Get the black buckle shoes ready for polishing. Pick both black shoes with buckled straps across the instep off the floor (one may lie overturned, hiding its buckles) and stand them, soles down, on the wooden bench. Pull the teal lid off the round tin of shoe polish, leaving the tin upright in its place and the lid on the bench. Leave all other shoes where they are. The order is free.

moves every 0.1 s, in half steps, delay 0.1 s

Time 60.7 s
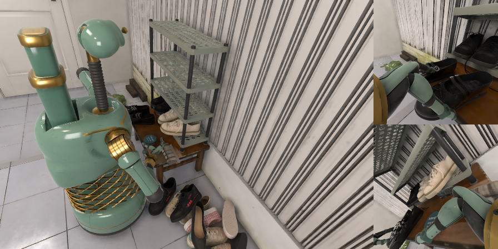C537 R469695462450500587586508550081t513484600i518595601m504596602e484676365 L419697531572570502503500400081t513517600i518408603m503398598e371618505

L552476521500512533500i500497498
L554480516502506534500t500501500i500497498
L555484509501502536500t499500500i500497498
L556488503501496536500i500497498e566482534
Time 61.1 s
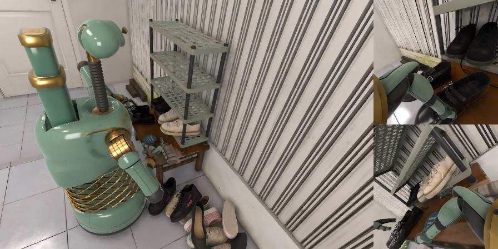C537 R469695462450500587586508550081t513484600i518595601m504596602e484676365 L429692536551586498495500400081t514517600i517408603m503404602e376610506

L552490493500490533500i500497498e558500533
L546496481500486529500i500497498e530536531
L540498474500482524500i500497498e491600531
L534502463497478521500i501496498
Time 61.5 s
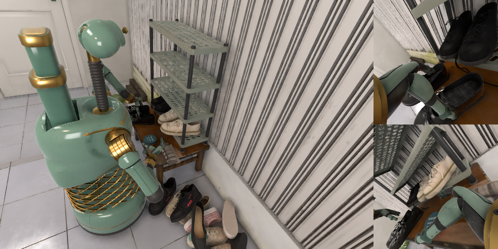C537 R469695462450500587586508550081t513484600i518595601m504596602e484676365 L439690534528596500502500400081t513516600i517408603m503404602e387611513

L533504451495478520500
L528504453498482514500
L519504463500486509500e548580500
L513504471500486504500i500497498e542546499
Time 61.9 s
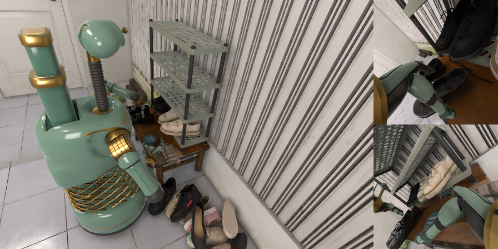C537 R469695462450500587586508550081t513484600i518595601m504596602e484676365 L446691525514599501517498402081t513516600i518408603m503404602e390643516

L513504471500488504500i500497498e544522504
L514504469498490504500i500497498e551496510
L514502469498488504500i500497498e554470518
L513504462498486504500i500497498e565458516
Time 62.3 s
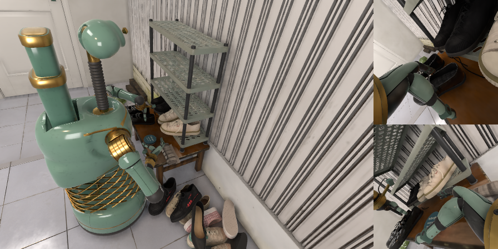C537 R469695462450500587586508550081t513484600i518595601m504596602e484676365 L449692519510599502526499403081t513516600i518408603m503404602e400648518

L514506454501486503500i500497498e574460511
L514506449502486501500i500496498e578468502
L514508445500486500500e580476492
L520512426502484496500e597488480
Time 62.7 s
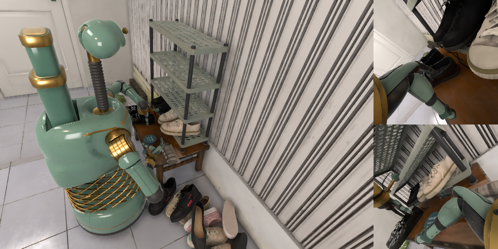C537 R469695462450500587586508550081t513484600i518595601m504596602e484676365 L452693509508600503536500407081t513516600i518408603m503404602e416641520

L525514406504482491500i500497498e615500460
L525514401506484487500i500497498e612504445
L524512408506488483500i500497498e600504433
L519510429505494485500i500497498e573496445
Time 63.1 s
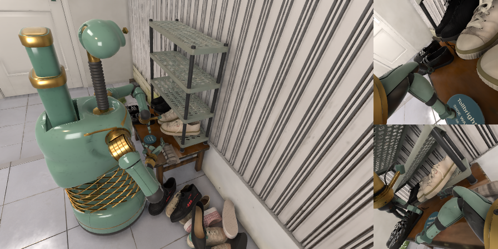C537 R469695462450500587586508550081t513484600i518595601m504596602e484676365 L457696491513599508547501412081t513516600i517408603m503404602e439640512

L513506456502496490500i500497498e547490460
L505504478i500497498
Li500497498
L499500497498500499500i501496498
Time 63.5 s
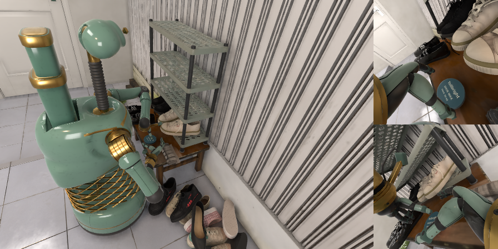C537 R469695462450500587586508550081t513484600i518595601m504596602e484676365 L460697481521597513551501414081t513516600i517408603m503404602e450639502

hold
L500502500t500499500i500497498m500501500
L502506501501500503500t500499501m500501501
L504512502503500508500e511494490
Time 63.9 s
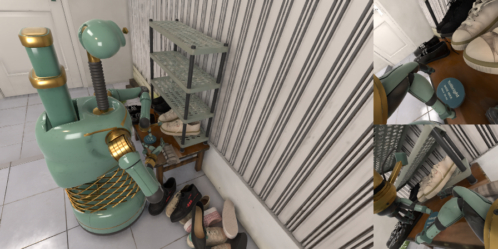C537 R469695462450500587586508550081t513484600i518595601m504596602e484676365 L460698481521597512551500414081t513516600i518408603m503405602e450639502

L505522502504498515500i500497498e517494481
L507532503507496519500e520502474
L507534503506498516500e521500472
L506530501502500510500e517500477
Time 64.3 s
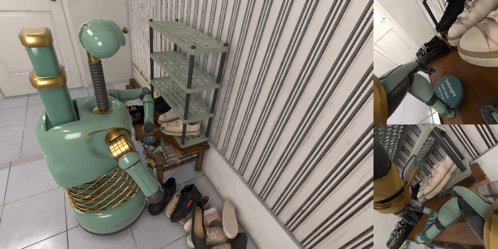C537 R469695462450500587586508550081t513484600i518595601m504596602e484676365 L461703482509598516552510415081t513515601i517409603m503405603e453638498

L502526501500500504500e512500483
L500524500e508504486
L500522500e508502486
L500518500
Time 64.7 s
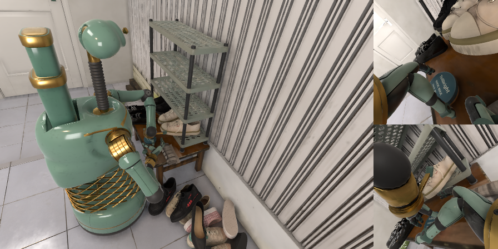C537 R469695462450500587586508550081t513484600i518595601m504596602e484676365 L462709482506598517551512415081t513515601i517409603m503405603e456639494

L500510500
hold
hold
Lt500498501i500503501m500504502
Lt500495502i500507502m500506502
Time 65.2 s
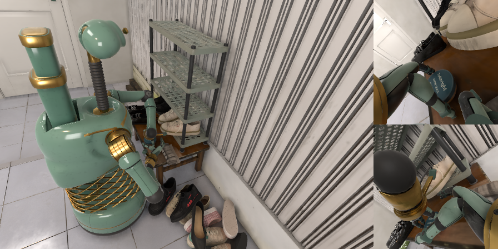C537 R469695462450500587586508550081t513484600i518595601m504596602e484676365 L462711482506598517551512415081t513515601i517409603m503405603e457639493

hold
Lt500496502i501499500m500505501
hold
Lt500502499m500506500
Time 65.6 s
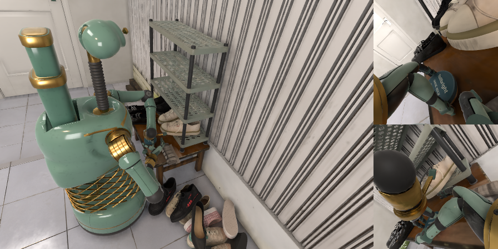C537 R469695462450500587586508550081t513484600i518595601m504596602e484676365 L462711482506598517551512415081t513511603i517417606m503411605e457639493

Lm500505500
Lm500505500
Lm500505500
Lm500505500
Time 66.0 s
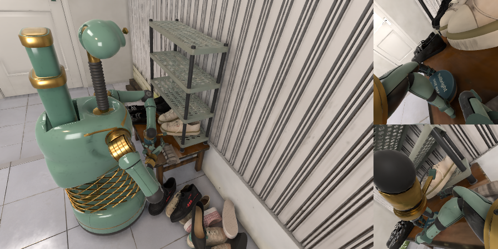C537 R469695462450500587586508550081t513484600i518595601m504596602e484676365 L462711482506598517551512415081t513514601i518413605m503419605e457639493

Lt500488504i500504501m500502500
Lt500470506i499516503m500507500
Lt501454503i499526503m500514499
Lt500460501i499525502m500516499
Lt500462499i499528501m501519498
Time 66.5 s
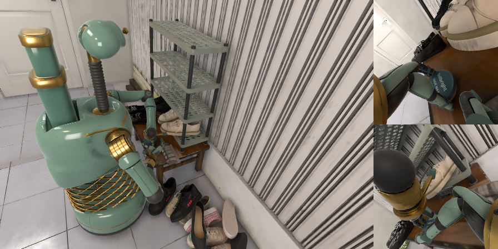C537 R469695462450500587586508550081t513484600i518595601m504596602e484676365 L462711482506598517551511415074t514504605i518416606m503418605e457639493

Lt500462499i499530501m501521498
Lt500461499
Lt500460498i498530501
Lt501458498
hold
L498494499t501456497i498532500m501521497
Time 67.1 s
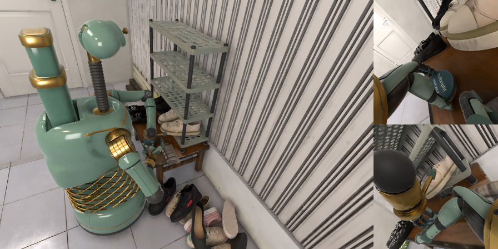C537 R469695462450500587586508550081t513484600i518595601m504596602e484676365 L462711482506598517551512415073t513504605i519417606m503419605e457639493

L498482499e506476496
L499466502e506462496
L500454500e504454502
L500450500e500452500
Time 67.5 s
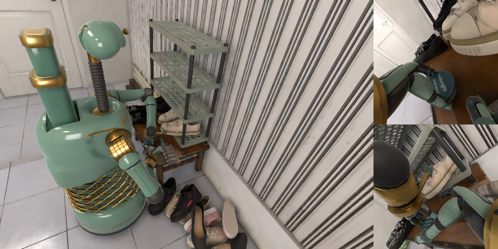C537 R469696462450500587586508550081t513484600i518595601m504596602e484676365 L462707482506598517551512415073t513504605i518418606m502419605e458634493

L498450499e500452496
L497460501e498460495
L499472502e496476498
L500486500e498492499
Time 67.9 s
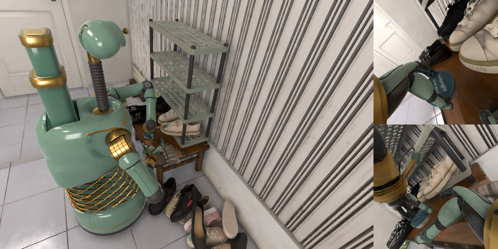C537 R469695462450500587586508550081t513484600i518595601m504596602e484676365 L462697482506598517551511415073t513504605i518418606m502419605e458624493

Lt501457498m502521498
hold
hold
R497502512499500502500t500501500i500497501m500498500
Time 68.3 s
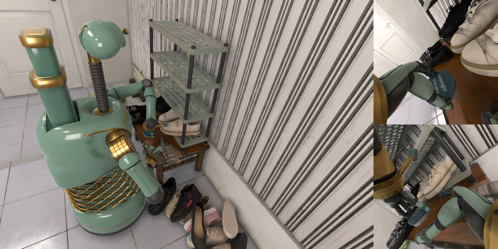C537 R469695462450500587586508550081t513484600i518595601m504596602e484676365 L462695482506598517551512415073t513504605i518418606m503419605e457623493

R493506525t500509503i500493503m500496501
R490510542497500503500t500502501i500497501m500498500
R487514553495500506500t500510503i500493502m500496501
R482512554t500497499i500502499m500502500e480516548
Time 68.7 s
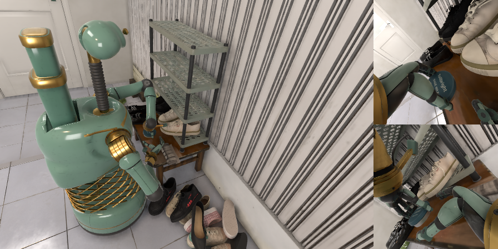C537 R468697467450500587586510550081t513488602i518590603m504593603e483678370 L462695482506598517551512415073t512504605i518418606m503419605e457623493

R480508548497500501500t500504501i500498501m500499501e478514545
R476504544t500494498i500505499m500502500
R474502543t500496499i500503499
R480500535m500501500 Lt501458498i498532500
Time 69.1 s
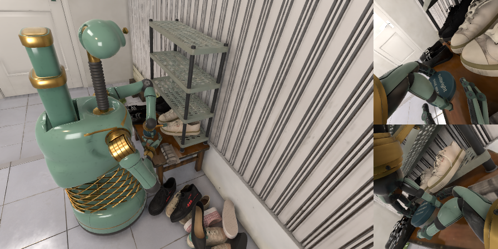C537 R464699479450500586586513550081t513490602i518590603m504593603e479682380 L462695482506598517551512415073t512504605i518418606m503419605e457622493

R484500526500500500500 L500498500
R490500513
R497500503
hold
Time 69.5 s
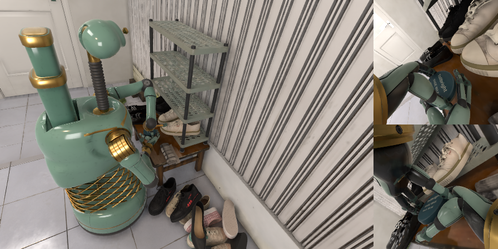C537 R460699485450500586586513550081t513486601i518593602m504594603e477683386 L462695482506598517551512415073t512505605i518418606m503420605e457622493

Ri500497502m500495502
Ri500496502
Ri500494502m500495501
Ri500499500m500496500
Ri500502499m500494500
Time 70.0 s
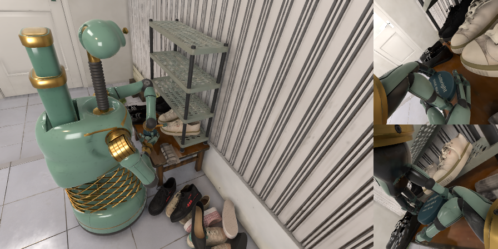C537 R460699485450500586586513550081t513486601i518589604m504589605e477683386 L462695482506598517551512415073t512505605i518418606m503420606e457622493

Ri500503499m500494500
Rm500494500 L498500499
Rm500494501
Rm500494500
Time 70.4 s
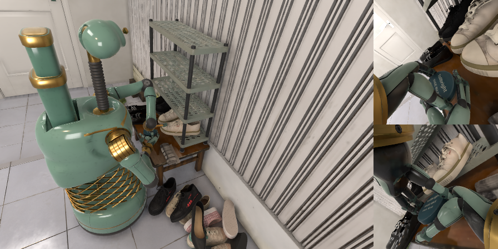C537 R460699485450500586586513550081t513486601i518591603m504582605e477683386 L462695482506598517551512415073t512505605i518418606m503420606e457622493

Rm500495500
Rm500495500 Lt502459499i497532500
Rm500495500
Rm500495500
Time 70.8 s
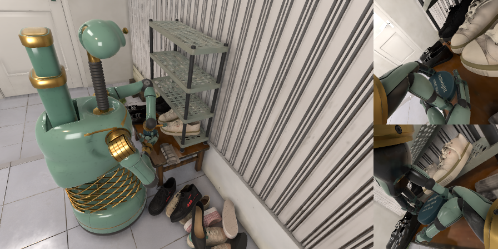C537 R460699485450500586586513550081t513485601i518591603m504575605e477683386 L462695482506598517551512415073t512505605i518418606m503420606e457622493

Rm500495500
Rm500495500
Rm500495500
Rm500495500
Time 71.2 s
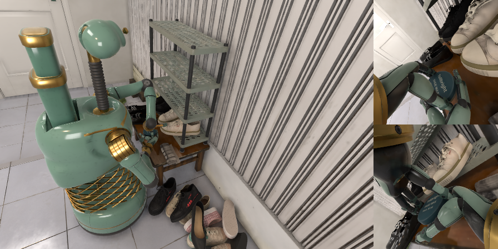C537 R460699485450500586586513550081t513485601i518591603m504569605e477683386 L462695482506598517551512415073t512505605i517418606m503420606e457622493

Rm500495500
Rm500495500
Rm500495500
Rm500495500
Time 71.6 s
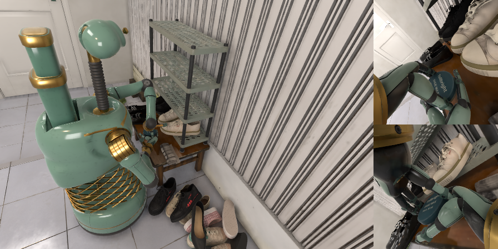C537 R460699485450500586586513550080t513485601i518591603m504563605e477683386 L462695482506598517551512415073t512505605i517418606m503420606e457622493

Rm500495500
Rm500495500
Rm500495500
Rm500495500
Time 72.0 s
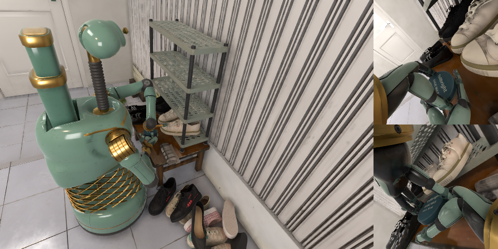C537 R460699485450500586586513550076t513485601i518591603m504557605e477683386 L462695482506598517551512415073t512505605i517418606m503420606e457622493

Rm500494500
Rm500494500
Rm500494500
Rm500494499
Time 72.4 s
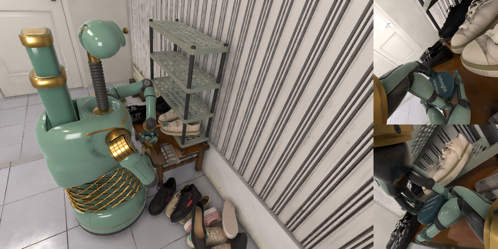C537 R460699485450500586586513550073t513486601i518591603m503551606e477683386 L462695482506598517551512415073t512505605i517418606m503420606e457622493

Rm500493499
Rm500494499
Rt500508503i500495502m500498499
Rt501526504i500483504m501493495
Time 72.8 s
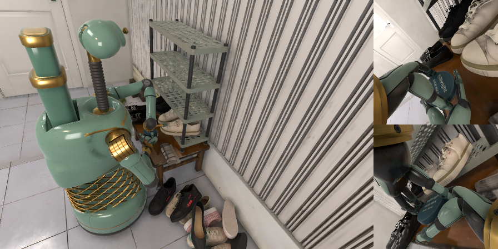C537 R460699485450500586586513550070t513486601i518591603m503545606e477683386 L462695482506598517551512415073t512505605i517418606m503420606e457622493

Rt501532504i499480504m501492495
Rt501527502i499482503m501491496
Rt502529500i499477501m501488497
Rt502529500i499476501 Lt499459499i499533499m502521498
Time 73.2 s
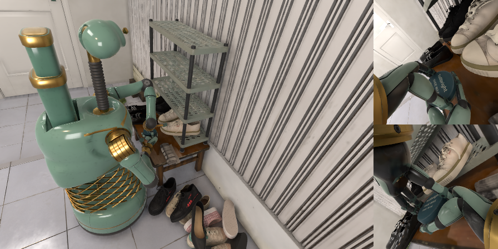C537 R460699484450500586586513550048t512500605i518583605m504539602e477683386 L462695482506598517551512415073t513505605i517418606m503420606e457622493

Rt502531499i499476500m500492498
Rt503532499m500498500
Rt503533498i500477501 L499500497
Rt504533498i499476501 L499496497
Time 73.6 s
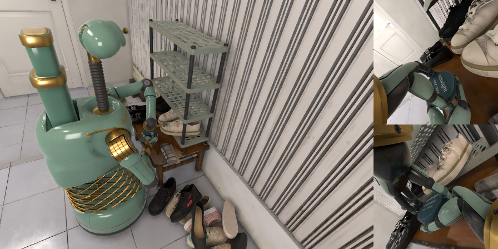C537 R460699484450500587586513550041t511502605i518579605m504532602e476683386 L462695482506598517551512415073t513505605i518419606m503420606e457622493

Rt504534497i499475500 L501492498
L501490498
Rt503535497i498472500m500498499 L499490497
Rt503536496 L499490497
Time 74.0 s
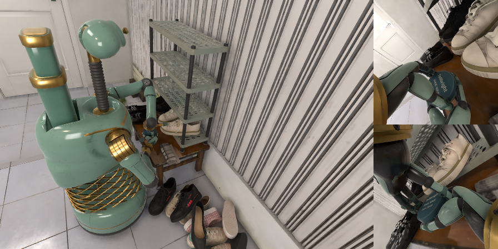C537 R460698484450500587586513550039t513504605i519580605m504531602e477683386 L462694482506598517551512415073t513505605i518419606m503420606e457622493

hold
Rt504538495i498471499 L498498499
hold
Rt504539494m500501500
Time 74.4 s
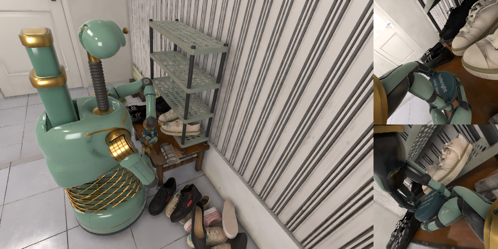C537 R460699484450500586586513550039t512504605i518580605m504531602e477683386 L462693482506598517551512415073t512505605i518419606m503420606e457621493

hold
hold
hold
hold
Ri499472500m500501501 L498498499
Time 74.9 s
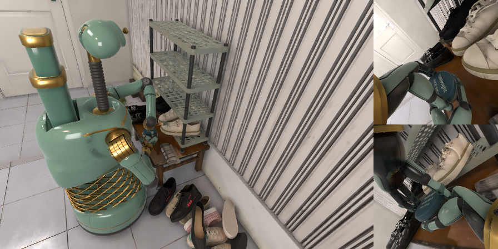C537 R460699485450500586586513550038t512505605i518580605m504531602e477683386 L462693482506598517551512415073t512505605i518419606m503420606e457621493

hold
L501498498
hold
hold
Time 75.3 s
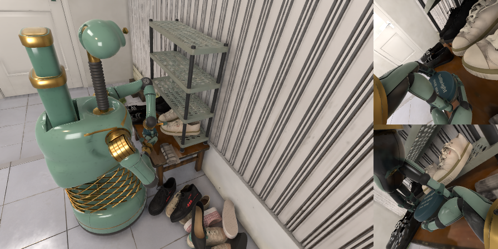C537 R460699485450500586586513550038t512506605i518580605m504532602e477683386 L462692482506598517551512415073t511505605i518419607m503420606e457620493

Rt505537494m500501501 L500490500
L498480504t503458499m501520498e495480502
R499504497497500497500 L489482519500502500500e486472511
R499508497495500491500 L478492538500504500500e476474524
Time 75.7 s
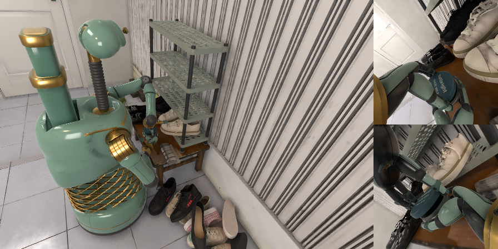C537 R460699485450501586586513550038t513506605i518580605m504532603e477682386 L462690483506598517551511415073t511506605i518419607m503420606e456618493

R498514495490498484500 L470506552498508499500
R499520493484498477500m500502501 L464518561496510498500
R499522493483498475500 L462530560496514498500
R497522492485498476500 L463542553495520498500
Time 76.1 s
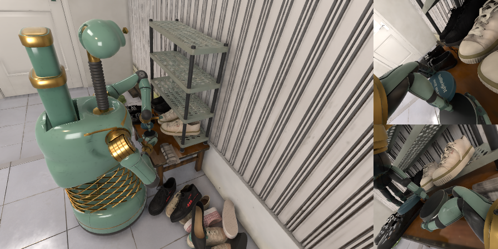C537 R460703483450515585587506550039t513506605i518580605m504533603e478682386 L455692495508599514545509411073t512506605i518419607m503420606e449615501

R498516495489498482500 L465548544495522496500
R497510497492498488500 L469548534495520498500
L479536523496514498500
L487522514498510499500
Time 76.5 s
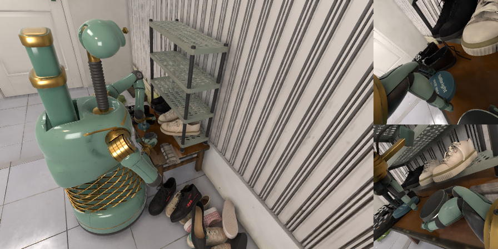C537 R460707482451528583586500551039t513506605i518580605m504534604e480681386 L449702504512599508532504405073t512506605i518419607m503420606e441619509

L493510506
hold
hold
hold
R501506498t502519500i499486502 L501502498
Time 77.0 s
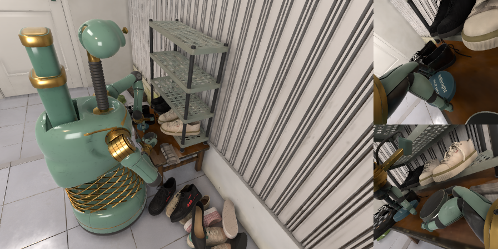C537 R460707482451528583586500551039t513506605i518580605m504534604e480681386 L448704505512599507528503404073t512506605i518419607m503420606e440621511

R499510497t500499500i500500501 L501506498
R498514499t500499500i500501500m500502500 L500512500
R498516499t500499500i500500501m500503500e485508500 L498516499
R499516497t500499500i500501500m500505500 L498518499
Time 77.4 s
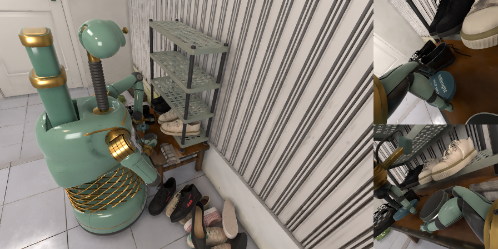C537 R460709482451528583586500551046t512501605i518584605m504534604e479681387 L448706505512599507529503404073t512506605i518419607m503420606e440622511

R499512497t500496501i500502501m501511501 L498520499
R498508499t501495500m501524502 L501518498
R500504500t501497500i499499501m500534501 L501512498
R501502498t501507501i499499500m499499500 L500508500
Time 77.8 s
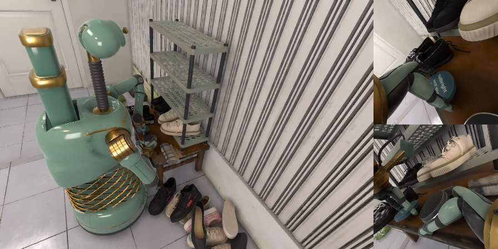C537 R459711482451528583586500551062t512494605i518589604m505547605e477682386 L448710505512599507529503404073t512506605i518419607m503420606e442626510

R501502498t500523502i499490502m499480497 L500508500
Rt502538499i499480503m500471493 L501506498
R498502499t501531499i500485503m500486495 L499504497t502468502i498524501m501515499
R498502499t501508501i500496501m500507501 L498502499t501489502i499508501m500505500
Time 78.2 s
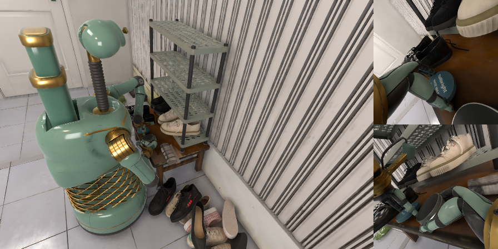C537 R459712482451528583586500551050t512501606i518585606m505542603e477682386 L448712505512599507529503404073t512506605i518419607m503420606e442627510

Rt500496500i499503499m500513504 Lt500501500i500499500m500499500
Rt501495500i499505499m500516504 Lt499502499i500498500m500498500
Rt500495499i500506498m500514503 Lt499503498i500498499m500497500
Rt500496499i500506497m500512501 Lt499503498i500499499m500497500
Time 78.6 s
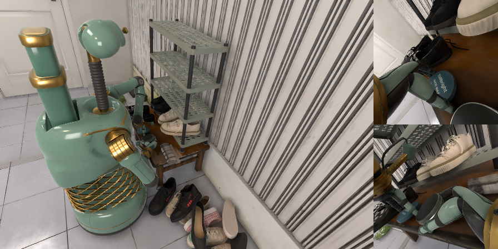C537 R459712482451528583586500551059t512497605i517587605m505550605e477682386 L448712505512599507529503404079t512509604i518416606m503418606e442628510

Rt500488495i500512493m499524500 Lt500502498
Rt497485493i500514491m499535498 Lt500502499i500493497m500492498
Rt500490495i500511493m498545491 Lt501499501
Rt501497498i501504497m497538488 Lt501500501i500492497
